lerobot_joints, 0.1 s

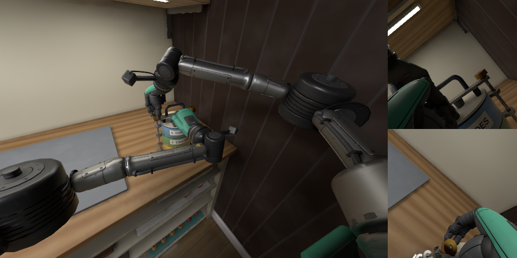R joints 108 36 -90 90 74 -67 41, 611 -75 195, 0 -1 -100, 96 29 0, 20, tips 14 28 124, 24 62 125, 5 64 125, -10 43 56, -22 42 51. L joints 85 -9 -92 81 -5 -99 93, 566 -162 164, 70 11 -71, -70 -12 -71, 0, tips 22 -44 80, 17 -50 125, 6 -44 74, -10 -40 66, -23 -39 59. Torso joints 226. Base. Camera 148 -33 461, 74 -32 -59, -36 -93 5
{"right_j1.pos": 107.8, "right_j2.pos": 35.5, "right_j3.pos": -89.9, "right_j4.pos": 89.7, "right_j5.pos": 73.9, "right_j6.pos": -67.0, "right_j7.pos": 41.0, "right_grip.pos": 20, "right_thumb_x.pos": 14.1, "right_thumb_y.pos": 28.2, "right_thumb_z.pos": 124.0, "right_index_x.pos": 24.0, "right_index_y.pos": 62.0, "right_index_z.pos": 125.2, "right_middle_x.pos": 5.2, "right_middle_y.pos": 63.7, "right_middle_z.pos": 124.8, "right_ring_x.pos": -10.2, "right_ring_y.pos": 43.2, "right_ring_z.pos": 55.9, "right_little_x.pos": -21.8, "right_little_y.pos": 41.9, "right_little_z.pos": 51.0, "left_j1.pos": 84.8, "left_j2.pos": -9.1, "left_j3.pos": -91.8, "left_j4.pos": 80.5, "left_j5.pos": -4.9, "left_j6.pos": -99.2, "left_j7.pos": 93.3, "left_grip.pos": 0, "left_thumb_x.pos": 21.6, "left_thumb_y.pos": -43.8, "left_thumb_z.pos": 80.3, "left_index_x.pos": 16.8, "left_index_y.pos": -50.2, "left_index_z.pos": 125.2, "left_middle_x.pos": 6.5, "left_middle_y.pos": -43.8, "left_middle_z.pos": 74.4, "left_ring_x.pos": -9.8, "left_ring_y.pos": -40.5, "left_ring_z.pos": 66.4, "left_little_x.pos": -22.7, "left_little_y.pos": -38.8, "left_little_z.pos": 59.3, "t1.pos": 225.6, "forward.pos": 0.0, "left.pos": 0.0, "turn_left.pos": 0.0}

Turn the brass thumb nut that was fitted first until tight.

{"right_j1.pos": 107.9, "right_j2.pos": 35.6, "right_j3.pos": -89.8, "right_j4.pos": 89.7, "right_j5.pos": 73.8, "right_j6.pos": -67.2, "right_j7.pos": 41.4, "right_grip.pos": 22, "right_thumb_x.pos": 14.1, "right_thumb_y.pos": 27.2, "right_thumb_z.pos": 124.0, "right_index_x.pos": 24.0, "right_index_y.pos": 64.0, "right_index_z.pos": 125.2, "right_middle_x.pos": 4.4, "right_middle_y.pos": 64.2, "right_middle_z.pos": 124.6, "right_ring_x.pos": -10.3, "right_ring_y.pos": 43.5, "right_ring_z.pos": 55.6, "right_little_x.pos": -21.2, "right_little_y.pos": 41.3, "right_little_z.pos": 51.6, "left_j1.pos": 84.6, "left_j2.pos": -9.2, "left_j3.pos": -91.9, "left_j4.pos": 80.1, "left_j5.pos": -4.7, "left_j6.pos": -98.9, "left_j7.pos": 93.4, "left_grip.pos": 0, "left_thumb_x.pos": 22.4, "left_thumb_y.pos": -44.2, "left_thumb_z.pos": 81.1, "left_index_x.pos": 15.8, "left_index_y.pos": -52.2, "left_index_z.pos": 125.2, "left_middle_x.pos": 6.5, "left_middle_y.pos": -43.8, "left_middle_z.pos": 74.3, "left_ring_x.pos": -10.4, "left_ring_y.pos": -40.3, "left_ring_z.pos": 67.1, "left_little_x.pos": -22.7, "left_little_y.pos": -38.8, "left_little_z.pos": 59.2, "t1.pos": 225.4, "forward.pos": 0.1, "left.pos": 0.1, "turn_left.pos": 0.0}
